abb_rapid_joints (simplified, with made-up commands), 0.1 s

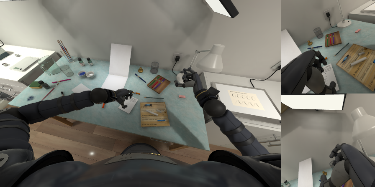R joints -14 48 -4 135 1 -24 109, 489 -202 334, 57 77 -28, 81 -50 29, 34, tips 16 12 115, 16 78 109, 6 44 74, -10 40 66, -21 39 60. L joints 48 52 -75 127 37 -53 59, 422 76 171, -9 -28 -96, -91 42 -4, 33, tips 16 -11 116, 16 -75 108, 6 -43 75, -10 -40 66, -21 -39 60. Torso joints 750. Base. Head 0 55. Camera 122 1 700, 57 0 -82, 0 -100 0
T_ROB_R: MoveAbsJ [-13.7,47.8,-4.2,134.7,1.3,-24.2,109.3], v10, fine, tool0;
T_ROB_R: g_MoveTo 34.2;
T_ROB_R: Set_thumb [16.1,11.7,114.9];
T_ROB_R: Set_index [15.9,77.7,108.9];
T_ROB_R: Set_middle [5.9,43.9,74.1];
T_ROB_R: Set_ring [-9.9,39.9,66.3];
T_ROB_R: Set_little [-21.0,39.2,59.5];
T_ROB_L: MoveAbsJ [48.4,52.4,-74.7,127.1,37.5,-52.7,59.5], v10, fine, tool0;
T_ROB_L: g_MoveTo 32.9;
T_ROB_L: Set_thumb [15.9,-11.2,115.9];
T_ROB_L: Set_index [16.2,-74.8,108.2];
T_ROB_L: Set_middle [6.0,-43.4,74.7];
T_ROB_L: Set_ring [-10.0,-40.0,66.3];
T_ROB_L: Set_little [-21.5,-38.7,60.2];
Set_torso [750.4];
Set_base [0.0,0.0,0.0];
Set_head [0.0,55.4];

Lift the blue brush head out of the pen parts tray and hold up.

T_ROB_R: MoveAbsJ [-13.1,59.6,-5.8,132.9,6.5,-20.5,108.1], v500, fine, tool0;
T_ROB_R: g_MoveTo 21.1;
T_ROB_R: Set_thumb [16.1,22.7,106.9];
T_ROB_R: Set_index [16.9,67.7,107.9];
T_ROB_R: Set_middle [5.9,43.9,74.0];
T_ROB_R: Set_ring [-10.0,40.4,66.8];
T_ROB_R: Set_little [-20.7,39.2,59.3];
T_ROB_L: MoveAbsJ [47.8,52.3,-74.9,126.7,36.8,-52.3,59.5], v30, fine, tool0;
T_ROB_L: g_MoveTo 21.7;
T_ROB_L: Set_thumb [16.9,-21.3,105.9];
T_ROB_L: Set_index [17.0,-68.1,107.8];
T_ROB_L: Set_middle [6.0,-43.3,74.8];
T_ROB_L: Set_ring [-10.1,-40.1,66.2];
T_ROB_L: Set_little [-21.2,-38.7,60.0];
